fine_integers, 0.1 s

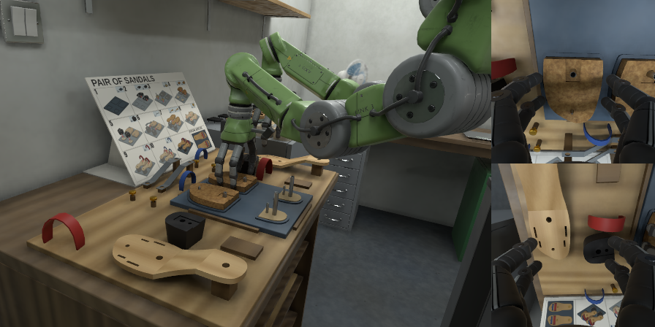R 481 -259 113, 0 0 -100, 2 100 0, 95, tips 19 -56 147, 18 55 147, -18 55 147, -18 -56 147. L 483 -61 56, 0 0 -100, 2 100 0, 85, tips 18 52 147, 18 -49 147, -18 -49 147, -18 51 147. Base. Camera 155 671 365, 36 -87 -33, -91 -41 7
48094,-25856,11335,373,31401,-34,9512,1897,-5565,14653,1842,5547,14680,-1842,5549,14676,-1842,-5562,14675,48331,-6068,5558,-244,-31385,9,8549,1837,5202,14657,1842,-4947,14661,-1842,-4875,14657,-1842,5074,14676,0,0,0

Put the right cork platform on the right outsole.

48327,-25443,11238,99,31413,-16,8201,1797,-4664,14653,1842,4747,14680,-1842,5049,14675,-1842,-4762,14675,48141,-3597,8385,-381,-31373,-9,7417,1837,4402,14657,1842,-4515,14657,-1842,-4375,14657,-1842,4674,14676,-1,-1,1
